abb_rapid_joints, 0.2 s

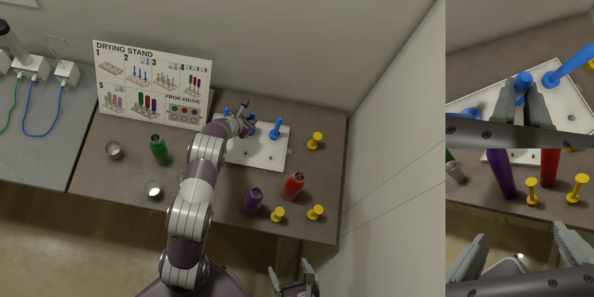R joints -16 10 38 139 136 53 -7, 296 11 988, 32 67 -67, 90 -43 0, 94. L joints 38 36 44 69 111 23 42, 548 471 920, 69 8 -72, 11 -99 0, 17. Torso joints 751. Base. Camera 65 68 2193, 25 28 -93, 78 -62 2
T_ROB_R: MoveAbsJ [-16.2,10.4,37.9,138.8,135.6,53.1,-6.6], vmax, fine, tool0;
T_ROB_R: g_MoveTo 94.0;
T_ROB_L: MoveAbsJ [38.4,36.0,44.2,69.1,111.5,23.3,42.4], vmax, fine, tool0;
T_ROB_L: g_MoveTo 17.1;
Set_torso [751.5];
Set_base [0.0,0.0,0.0];

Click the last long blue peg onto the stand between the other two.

T_ROB_L: MoveAbsJ [38.3,35.3,45.3,68.8,112.7,23.4,41.1], vmax, fine, tool0;
T_ROB_L: g_MoveTo 50.1;
Set_base [-0.1,0.0,0.0];
